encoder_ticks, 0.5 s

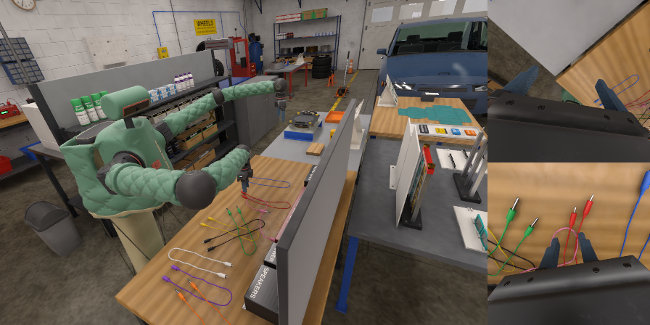R joints 106 34 -110 122 -84 74 96, 615 -40 83, -1 0 -100, 19 98 0, 36. L joints 109 58 -98 85 -81 99 -143, 839 495 281, -1 0 -100, 18 -98 0, 110. Torso joints 623. Base. Camera 755 -1054 814, -12 86 -49, 99 8 -10
3253,2439,801,3434,1088,2892,3136,36,3288,2708,936,3012,1129,3177,422,110,623,0,0,2048

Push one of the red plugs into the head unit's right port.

3261,2417,791,3444,1089,2877,3453,36,3288,2707,936,3013,1128,3176,423,110,623,0,0,2048
